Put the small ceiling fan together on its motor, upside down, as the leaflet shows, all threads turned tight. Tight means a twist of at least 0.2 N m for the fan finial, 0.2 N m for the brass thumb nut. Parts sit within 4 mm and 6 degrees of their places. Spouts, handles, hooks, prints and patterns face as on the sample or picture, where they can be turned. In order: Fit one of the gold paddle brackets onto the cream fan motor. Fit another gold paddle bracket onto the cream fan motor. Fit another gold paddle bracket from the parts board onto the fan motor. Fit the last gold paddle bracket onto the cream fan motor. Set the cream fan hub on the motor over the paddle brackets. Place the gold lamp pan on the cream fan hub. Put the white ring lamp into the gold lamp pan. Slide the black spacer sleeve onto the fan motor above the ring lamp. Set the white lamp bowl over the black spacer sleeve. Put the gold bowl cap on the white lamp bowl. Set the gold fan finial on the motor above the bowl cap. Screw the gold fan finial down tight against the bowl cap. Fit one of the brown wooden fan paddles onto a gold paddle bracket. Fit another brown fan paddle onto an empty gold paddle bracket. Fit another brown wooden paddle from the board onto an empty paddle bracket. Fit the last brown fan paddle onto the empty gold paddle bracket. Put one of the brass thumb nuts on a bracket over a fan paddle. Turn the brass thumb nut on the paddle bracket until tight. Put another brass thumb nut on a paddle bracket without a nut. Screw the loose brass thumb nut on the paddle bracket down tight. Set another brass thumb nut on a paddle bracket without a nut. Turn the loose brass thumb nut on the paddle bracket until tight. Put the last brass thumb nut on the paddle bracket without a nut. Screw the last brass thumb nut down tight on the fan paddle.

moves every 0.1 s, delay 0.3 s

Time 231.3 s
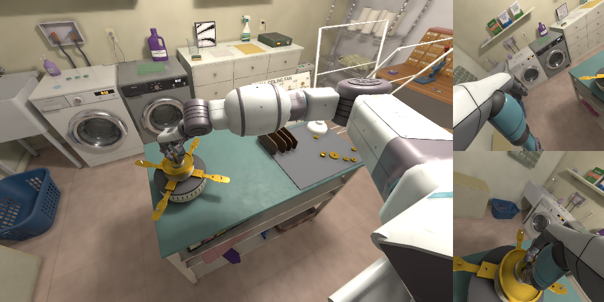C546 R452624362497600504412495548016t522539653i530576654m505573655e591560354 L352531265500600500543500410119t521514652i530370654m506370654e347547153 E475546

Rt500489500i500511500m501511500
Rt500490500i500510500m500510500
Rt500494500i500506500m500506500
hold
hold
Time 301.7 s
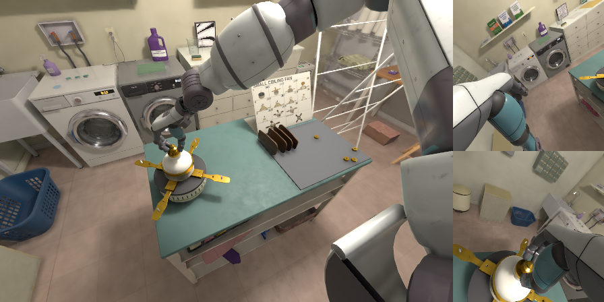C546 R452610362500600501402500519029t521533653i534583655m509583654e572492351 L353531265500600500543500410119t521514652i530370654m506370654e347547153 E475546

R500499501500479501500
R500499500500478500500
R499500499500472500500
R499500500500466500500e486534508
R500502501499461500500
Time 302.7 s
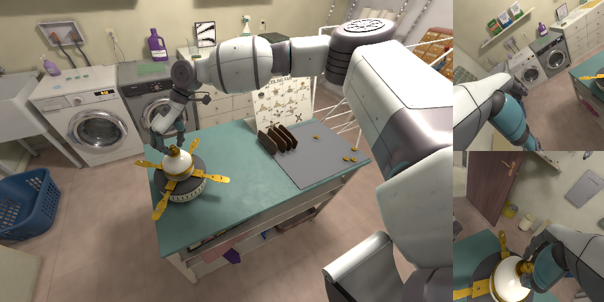C546 R452610363499600501428500431029t521533653i534583655m509583654e574532360 L352531265500600500543500410119t521514652i530370654m506370654e346547153 E475546

R499500500501456498500e453497499
R500500500501469498500e465489498
R500501501502481498500
R500500501502491499500
R500501500501497499500
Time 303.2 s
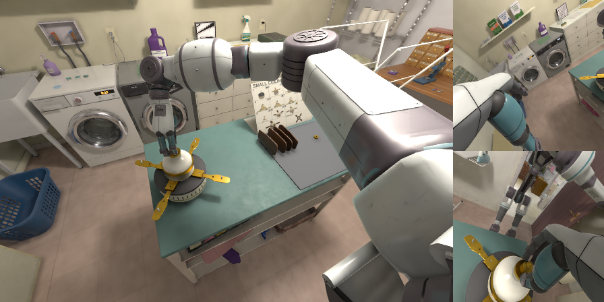C546 R452610363498600499511499401029t521533653i534583655m509583654e549536362 L352531265500600500543500410119t521514652i530370654m506370654e347547153 E475546

hold
hold
hold
Rt500503500i500496500m500497500
R501500500500501499500t500505500i500494500m500495500
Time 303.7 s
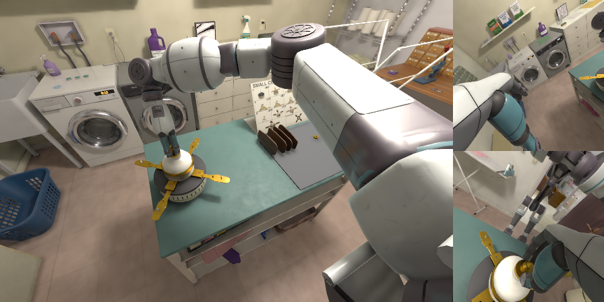C546 R452611363499600500529500404029t521533653i534583655m509583654e543534362 L352531265500600500543500410119t521514652i530370654m506370654e347547153 E475546

R501501500500502499500
R501501501500504500500t500504500i499494500m500495500
R500500501500507500500t500499500i499494500m500495500
R500500500500512500500t501504499i499497499m500498499e510497501
R500500500501521500500t502514496i499493497m499494497
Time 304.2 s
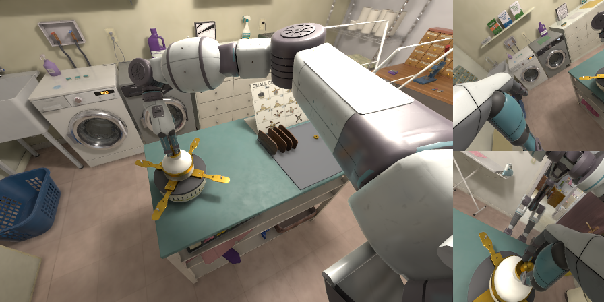C546 R452611363500600500527500404021t521537653i534578655m509578654e543534362 L352531265500600500543500410119t521514652i530370654m506370654e347547153 E475546

R500500501501531501500t503524492i498490495m499491495
R501499501500542501500t503524492i498488496m499490495e543498500
R502499501500549501500i498487496m500489496
R502498500500552501500t502522493m500490496e555489495
R501499500500553502500m500489496
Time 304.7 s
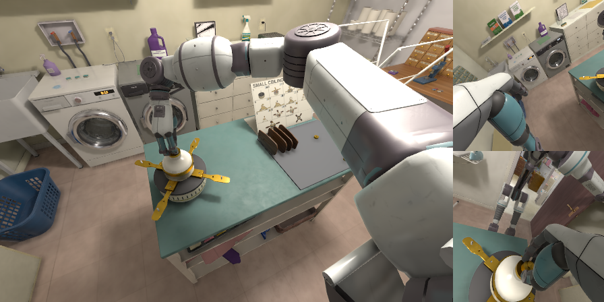C546 R452611363500600501491501400016t522540652i534576654m508576654e551533362 L352531265500600500543500410119t521514652i530370654m506370654e347547153 E475546

R501498500500550502500e547479491
R501498500501547502500
R501499500501540501500e525466490
R501499500500533501500
R500499500500529501500e503459491
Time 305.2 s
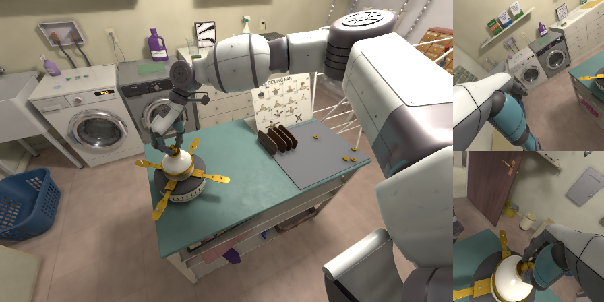C546 R452611363500600500417501444015t521541652i535575655m509576654e574528360 L352531265500600500543500410119t521514652i530370654m506370654e346547153 E475546

R500499500501528501500
R500498500502525500500
R501499501501521500500
R501499501501518499500e479457488
R501499501500517499500e488477493
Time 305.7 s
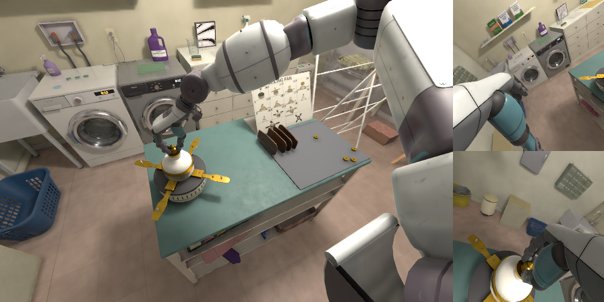C546 R452611363499600500400499497015t522540652i535575655m509576654e579509355 L352531265500600500543500410119t521514652i530370654m506370654e346547153 E475546

R501499500500517499500e502501500
R501499500500518500500e514521506
R500499500500524500500e520541511
R500499499500533500500e520556514
R500499500501541500500
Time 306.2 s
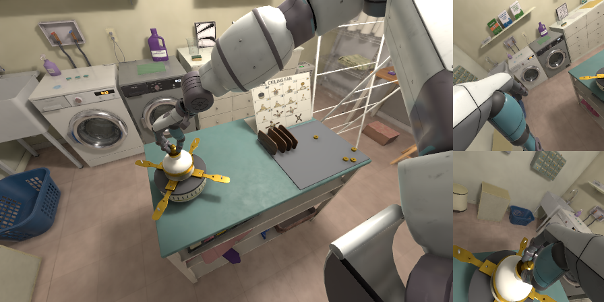C546 R452611363500600500404500528015t521540652i535575655m509576654e574494352 L352532265500600500543500410119t521514652i530370654m506370654e347547153 E475546

R500499500501547500500
R499498500501552500500
R499499500501554499500e450503508
R499499500501554499500e442499506
R499498500500553499500e440500503
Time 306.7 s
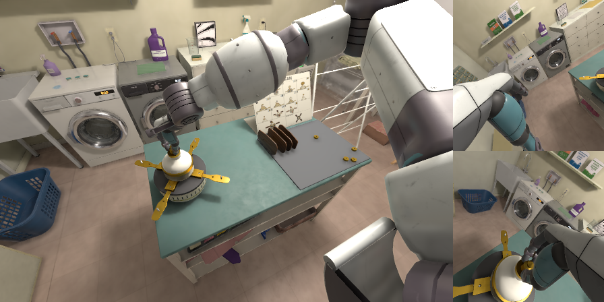C546 R452611362499600500441500581015t522540653i535575655m509576654e576513357 L352531265500600500543500410119t521514652i530370654m506370654e347547153 E475546

R499499500500553499500e441498500
R500498500500553498500e445500498
R500498500500552498500e451505497
R500499500499546498500e461507497
R500498500499538499500e467494494
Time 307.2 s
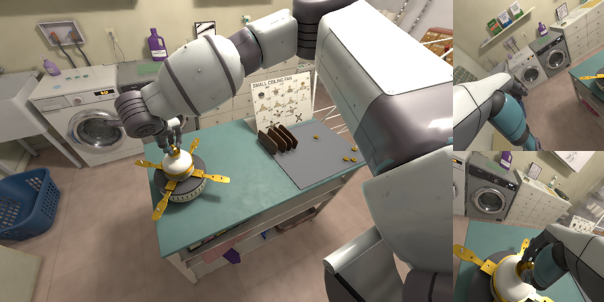C546 R452611362498600500530500595015t522540653i535574655m509575654e551515360 L352531265500600500543500410119t521514652i530370654m506370654e347547153 E475546

R500498500499527499500e476489494
R500498500500517499500e483487494
hold
hold
hold
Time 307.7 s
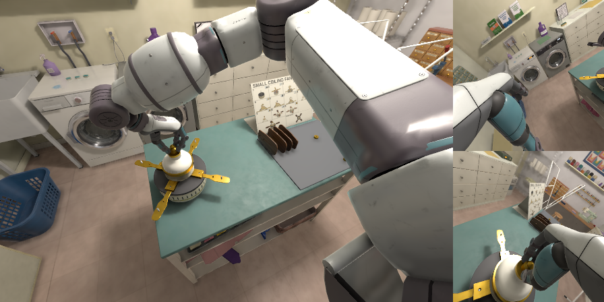C546 R451611362499600500581501558015t521540653i535574654m509576654e533515357 L352531265500600500543500410119t521514652i530370654m506370654e347547152 E475546

hold
Rt502522493m499490496
R501498500t501510497i498495498m500495498
Rt500499500i500501500m501500500
R501498501500498500500m500501500
R501499500500496500500m500501500
R501499500500492500500t500501500i500501500m500501500
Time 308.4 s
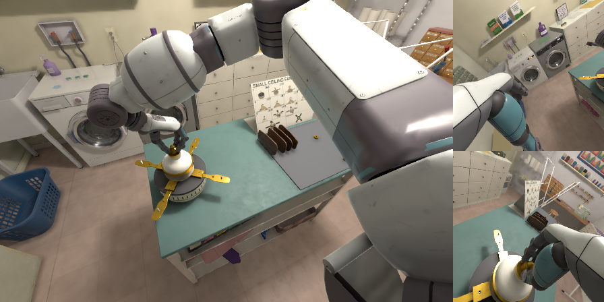C546 R451611363500600500585500553016t521539653i535575655m509576654e531514357 L352531265500600500543500410119t521514652i530370654m506370654e347547153 E475546

R500500500500487500500t500500499i500502500m500501500
R500499500500477500500t500496500i500506500m500505500e513490500
R501499499500466500500i499506500
R502499499500454500500t500496500m500505500e532483500
R502500499500447501500t500499500m500502500
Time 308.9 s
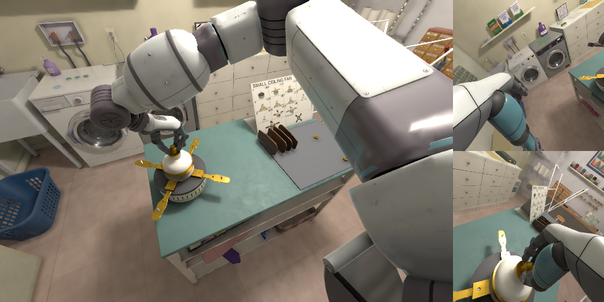C546 R451611363500600500576500565021t521536653i535577655m509578655e532513357 L352531265500600500543500410119t521514652i530370654m506370654e347547153 E475546

R501499500499443501500e553487500
R502500500499442501500
R502500501500442501500e565497498
R502500500500443501500e562500496
R501499501499447502500e551498493
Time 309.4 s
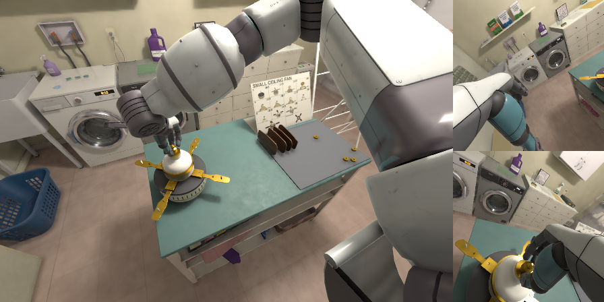C546 R451610363501600500501500600030t521533653i534583655m509583655e549506357 L352531265500600500543500410119t521514652i530370654m506370654e347547153 E475546

R501499500499453502500
R500499501499460502500e525492493
R500501501499470501500
R499500501499478501500
R499499501499483501500e492478493
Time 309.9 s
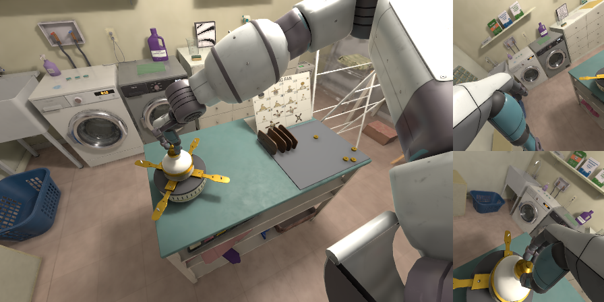C546 R452610363501600502421499561030t521533653i534583655m509583655e574504355 L352531265500600500543500410119t521514652i530370654m506370654e346547153 E475546

R500500501499484500500
R500499501499483500500
R500501500499483500500
R500499501500483500500e507513504
R500500501500482500500
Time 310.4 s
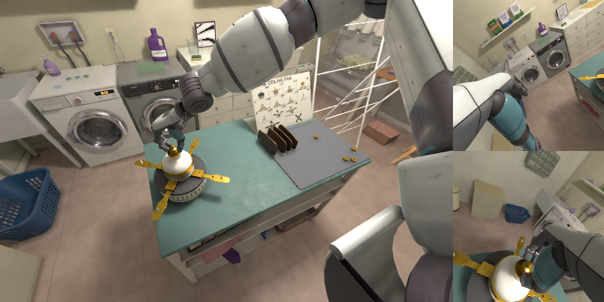C546 R452611363500600501404499528030t521533653i534583655m509583655e574495352 L352531265500600500543500410119t521514652i530370654m506370654e347547153 E475546

R501501501499480500500e529555514
R501500501499480500500e525559513
R501500501500480500500
R500500500500479500500
R498498500500474501500
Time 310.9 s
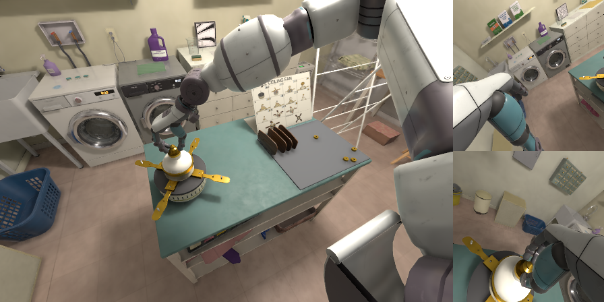C546 R452610363500600501400500497030t521533653i534583655m509583655e578504354 L352531265500600500543500410119t521514652i530370654m506370654e347547153 E475546

R499501499499468500500e491535507
R500502500499463500500
R499500502500456500500e467525509
R499503501500448499500
R498501500500444499500e443514508
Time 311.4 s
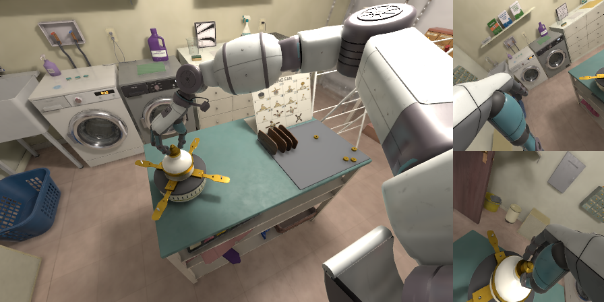C546 R452610363499600501412500453030t521533653i534583655m509583655e581526358 L352531265500600500543500410119t521514652i530370654m506370654e347547153 E475546

R497500500500442499500
R497499500501447499500e441500502
R498502499501454498500
R499500500501466498500e461490498
R500501500501477498500
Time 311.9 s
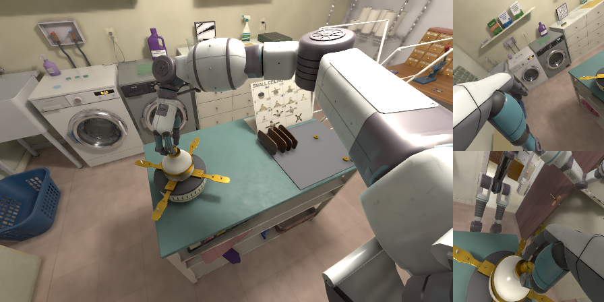C546 R452611364497600499484499401030t521533653i534583655m509583655e560536362 L352531265500600500543500410119t521514652i530370654m506370654e347547153 E475546

R501500501502488498500
hold
R500500501501499499500
Re498495500
R500500500
